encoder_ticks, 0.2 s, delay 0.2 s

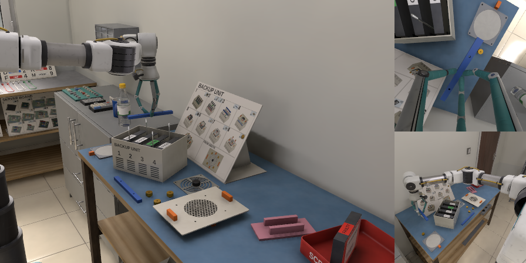R joints 83 8 -87 74 82 -91 -18, 643 56 967, -1 -1 -100, 10 99 -1, 12, tips 0 -16 199, 7 8 197, -7 8 197. Torso joints 422. Base. Camera -37 -1368 1463, 51 79 -35, 84 -54 1
2995,2140,1061,2890,2985,1016,1839,12,0,-16,199,7,8,197,-7,8,197,422,0,0,2048

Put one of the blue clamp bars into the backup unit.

3045,2179,1095,2941,3031,955,1936,0,0,-4,195,2,1,195,-2,1,195,422,0,0,2048
